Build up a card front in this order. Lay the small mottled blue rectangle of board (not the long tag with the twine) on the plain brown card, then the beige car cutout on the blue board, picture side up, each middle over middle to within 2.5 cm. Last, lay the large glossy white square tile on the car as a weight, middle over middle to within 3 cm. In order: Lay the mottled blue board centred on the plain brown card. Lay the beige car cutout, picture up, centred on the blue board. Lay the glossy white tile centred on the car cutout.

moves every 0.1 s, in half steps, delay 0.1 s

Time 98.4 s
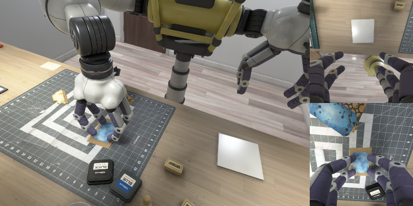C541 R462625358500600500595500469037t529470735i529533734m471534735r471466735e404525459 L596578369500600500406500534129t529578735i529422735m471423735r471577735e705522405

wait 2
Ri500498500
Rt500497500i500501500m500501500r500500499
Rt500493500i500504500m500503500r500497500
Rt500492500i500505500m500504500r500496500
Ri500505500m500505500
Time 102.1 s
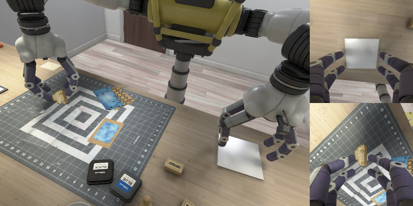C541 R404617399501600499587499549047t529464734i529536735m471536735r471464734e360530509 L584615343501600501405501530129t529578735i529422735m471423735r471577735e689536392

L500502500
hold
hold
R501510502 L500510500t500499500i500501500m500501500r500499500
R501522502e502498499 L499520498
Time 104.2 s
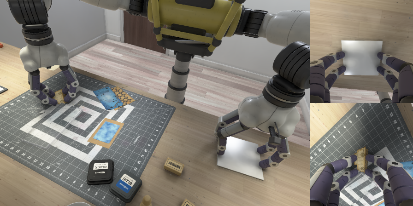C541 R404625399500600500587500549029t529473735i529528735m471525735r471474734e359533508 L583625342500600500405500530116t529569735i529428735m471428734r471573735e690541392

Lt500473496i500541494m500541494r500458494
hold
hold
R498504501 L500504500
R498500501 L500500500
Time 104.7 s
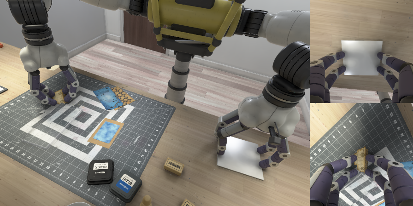C541 R404625399500600500587500549029t529473734i529528734m471526734r471473734e359533508 L583625342500600500405500530115t529569735i529428735m471428734r471573734e690541392

R498496501 L500494500
R500488500 L500488500
R500480500 L500480500
R500474500 L500470500e500480504
R500468500 L500462500
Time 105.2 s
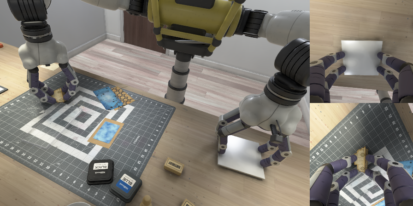C541 R403622400500600500587500549030t529473734i529528735m471526734r471473734e359532509 L583622342500600500405500530115t529569735i529428735m471428734r471573734e690540392

R500472500 L499466498
R500484500 L500482500
L498496501
hold
L500498500
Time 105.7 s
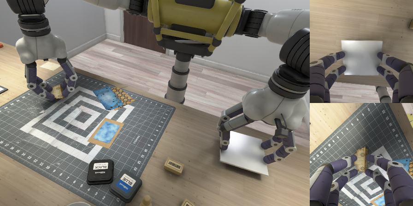C541 R403618399500600500587500549030t529473734i529528735m471526734r471473734e359530509 L583617342500600500405500530115t529569735i529428735m471428734r471573734e690537392

R507494496500504500500
R519482485500508500500
R542474469501516502500
R566474448501526502500e545466436
R583484437501532502500
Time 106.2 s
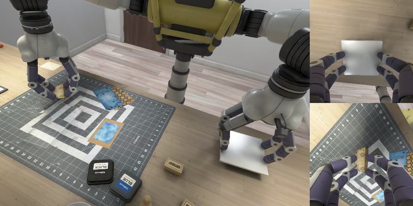C541 R410614395500600500591500541030t529473734i529528735m471526734r471473734e362528505 L583617342501600500405500530115t529569735i529428735m471428734r471573734e690537392

R586490433500532500500
R587494432498532501500
R587498432497532499500
R588502434497534499500e563486431
R585510436497532499500e566490432
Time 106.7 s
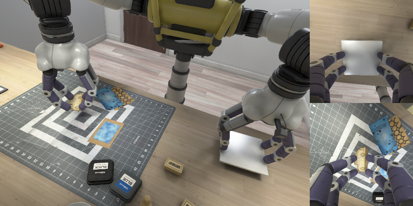C541 R433612377500600501599500511030t529473734i529528735m471526734r471473734e379522483 L583617342501600500405501530115t529569735i529428735m471428734r471573734e689537392

R586518433497532499500e568498433
R586526433497532499500e570506434
R579526438496530500500
R570518446496526500500 L500496500499500503500
R550518463496520500500
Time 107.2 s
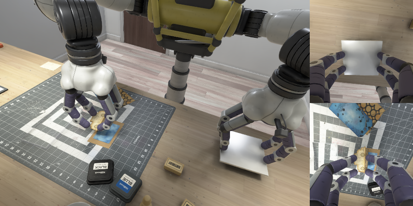C541 R456617360499600502598501480030t529473734i529528735m471526734r471473734e399522464 L583617342501600500405500530115t529569735i529428735m471428734r471573734e689537392

R530526476496512498500
R515532486496506498500
R503530493
R498524501
R497516502 L498498501
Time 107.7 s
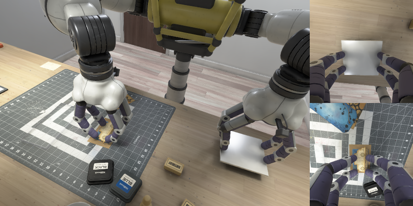C541 R462623355500600501596500472030t529473734i529528735m471526734r471473734e407525457 L583617342500600500405500530115t529569735i529428735m471428734r471573734e690537393

R498510501
hold
hold
hold
Rm500501500r500499500
Rt500497500i500502500m500504500r500497500
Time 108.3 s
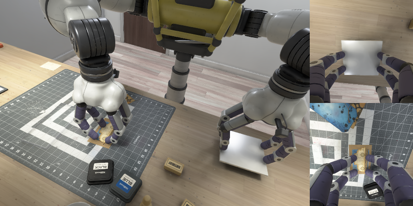C541 R462625355500600500596500472029t529473734i529528734m471526734r471473734e405526457 L583617342500600500405500530115t529569735i529428735m471428734r471573734e690537393

Rt500494500i500505500m500507501r500494500
Rt500494500i500506500m500507500r500493500
Rt500495501i500506501m500505501r500494501
Rt500497501i500505501r500495501
R498496501t500499500i500502500m500501500
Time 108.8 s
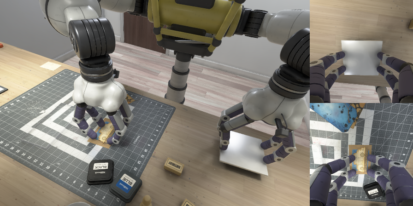C541 R462625355500600500596500472041t529466735i529533735m471533735r471467734e405526457 L583617342499600500405500530115t529569735i529428735m471428734r471573734e690537393

R498486501r500496501
R497472499i500499500r500498501
R499458498r500501500
R500464500
R501484502
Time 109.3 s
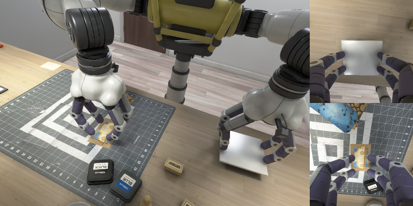C541 R462618355500600500596500472042t529466734i529534735m471534734r471464735e406524458 L583617342499600500405500530115t529569735i529428735m471428734r471573734e690537393

hold
hold
R492472510 L485486502
R482444524 L464476507
R464432544 L430472514
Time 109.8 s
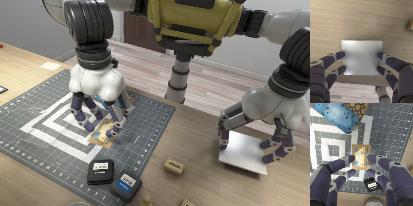C541 R461614356500600500596500472042t529466734i529534735m471534734r471465735e405522459 L581616342499600500405499530115t529569735i529428735m471428734r471573734e689537392

R450440563 L404478516e417474477
R440448569 L389486516
R439452572 L388488517499500498500
R444460572e446476568 L393494518
R444468569 L395498517
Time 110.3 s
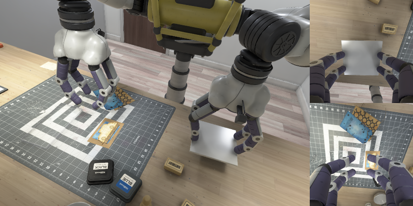C541 R447598373500600498596499472042t529466734i529534735m471534734r471465735e391513475 L555612346501600501405501530115t529569735i529428735m471428734r471573734e668532387

R442476573 L392498517
R442482573 L390496518
R441492571 L390498518e405492499
R444498569 L395498517e405490504
R443502570 L394498516
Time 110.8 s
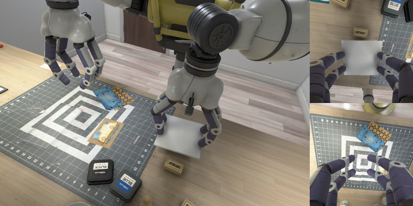C541 R432594392500600498596499472042t529466734i529534735m471534734r471465735e376511495 L526612351501600501405501530115t529569735i529428735m471428734r471573734e641531384

R441502571 L392496517
R443502570 L393498518
R444500569 L395500517
R445500571e464514570 L394504516
R444502569e469514570 L392508517497502502500
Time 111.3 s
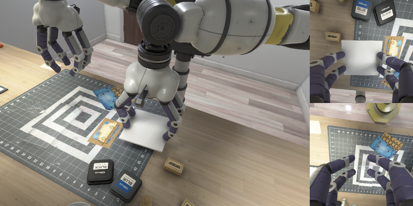C541 R417593411500600499596499472042t529466734i529534735m471534734r471465735e363515514 L497612356501600501405501530115t529569735i529428735m471428734r471573734e612532387

R451500560 L390514518
R459502550 L394518516
R470502535 L404514514
R483500522 L422508512
R494498509 L448512505
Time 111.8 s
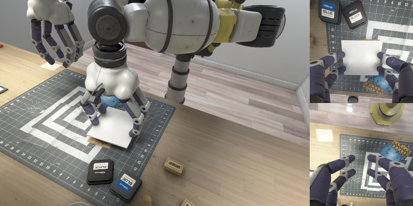C541 R406594424501600499596499472042t529466734i529534735m471534734r471465735e356520531 L470616360502600502405501531115t529569735i529428735m471428734r471573734e581538398

L469524501
L486530497
L496526498
L502516499
L503510498
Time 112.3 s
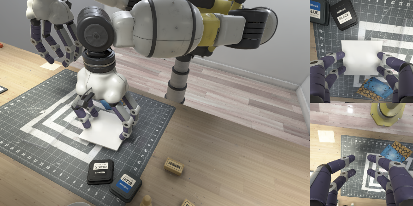C541 R405594425500600500596500472042t529466734i529534735m471534734r471465735e355521531 L463622361501600500405501531115t529569735i529428735m471428734r471573734e573542402

L501504497
hold
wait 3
L500500500t500476497i500537495m500537496r500463496
Lt500489499i500520499m500520499r500479499
Lt500504500i500501500m500501500r500498500
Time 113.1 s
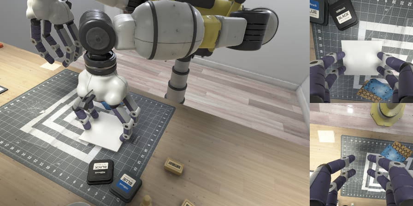C541 R406594425500600500596500472042t529466734i529534735m471534734r471465735e355520531 L464623361500600500405500531115t529569735i529428735m471428735r471573735e574543401

Lt500510500i500493500m500493500r500505500
Lt500511500i500492500m500492500r500506500
Lt500510500i500492500m500492500r500507500
Lt500502500i500497500m500497500r500503500
Lm500500499
L500494500t500510500i500489500m500489500r500511500
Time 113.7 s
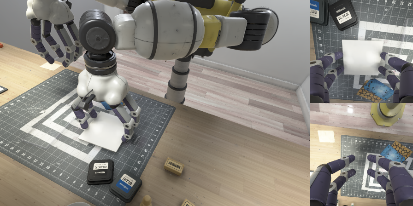C541 R406594425500600500596500472042t529466734i529534735m471534734r471465735e355520531 L464623361500600500405500531134t529581735i529421735m471421735r471579735e574543401

L500484500t500520500i500478500m500478500r500522500
L507464503
L517442508t500512499
L535426513
L555426522e564444478
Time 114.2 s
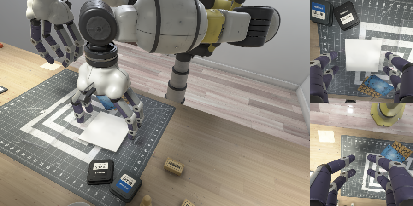C541 R406594425500600500596500472042t529466734i529534735m471534734r471465735e355520531 L466614362500600499405500531175t529601735i529400735m471400735r471601735e579536400

L569430527t500500501
L575436528t500499500
L569448527t500499500
L559458522
L546468516
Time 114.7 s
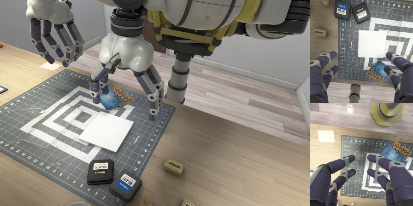C541 R406594425500600500596500472042t529466734i529534735m471534734r471465735e355520531 L482598368499600497405500531176t529601735i529399735m471399735r471601735e598524394

R500500500 L529480512
L516492506
hold
L500500500
hold
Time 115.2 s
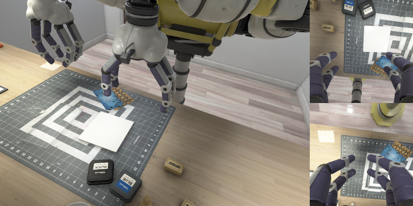C541 R405594425500600500596500472042t529466734i529534735m471534734r471465735e355520531 L489593371499600499405500531176t529601735i529399735m471399735r471601735e605522393

L500500500
hold
hold
hold
hold
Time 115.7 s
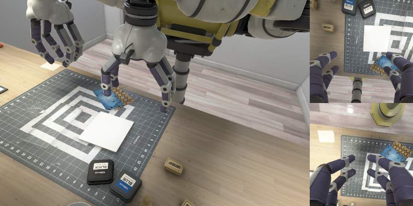C541 R405594425500600500596500472042t529466734i529534735m471534734r471465735e355520531 L489593371500600500405500531176t529601735i529399735m471399735r471601735e604522393

hold
hold
hold
hold
hold
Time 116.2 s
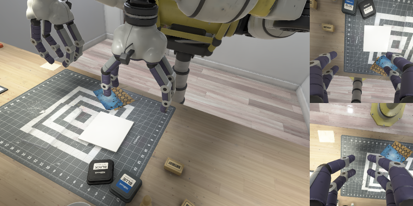C541 R405594425500600500596500472042t529466734i529534735m471534734r471465735e355520531 L489593371500600500405500531176t529601735i529399735m471399735r471601735e604522393

done
